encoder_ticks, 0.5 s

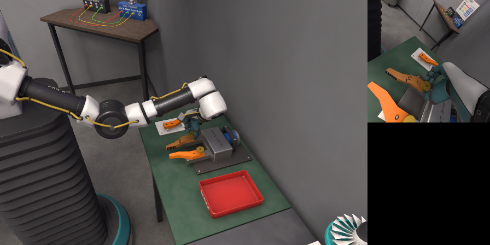R joints 48 15 56 48 -105 -85, 562 -268 79, 0 -1 -100, 6 100 -1, 28, tips 17 25 125, 24 69 125, 6 68 125, -10 43 56, -22 42 51. Torso joints 441. Base. Camera 180 -894 751, 37 67 -65, 88 -47 1
2599,2221,2685,2597,854,1081,28,17,25,125,24,69,125,6,68,125,-10,43,56,-22,42,51,441,0,0,2048

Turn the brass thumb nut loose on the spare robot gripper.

2360,2205,3067,2393,1090,1758,33,15,22,125,23,71,125,6,70,125,-10,39,64,-21,39,58,441,0,0,2048
